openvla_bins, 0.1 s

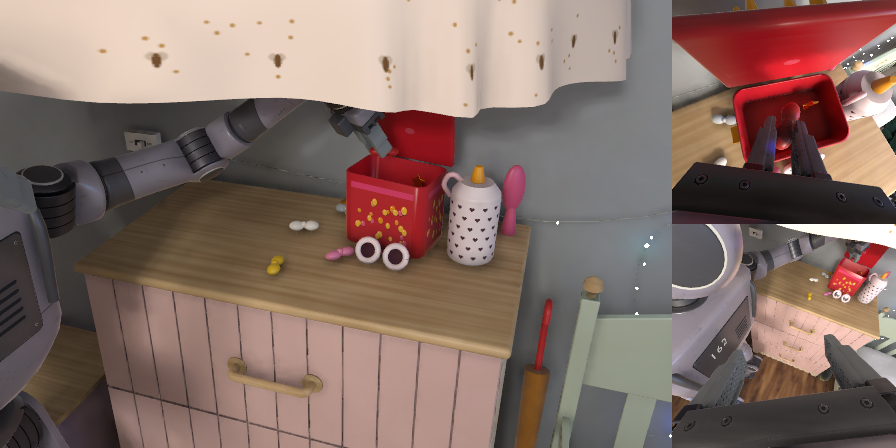R -315 -8 542, 8 16 98, 95 -32 -3, 94. L 79 -146 1199, 49 57 66, 58 35 -73, 22. Camera 615, 0 -89 -45

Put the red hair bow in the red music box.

128 128 128 128 128 128 255 129 125 133 128 121 124 34
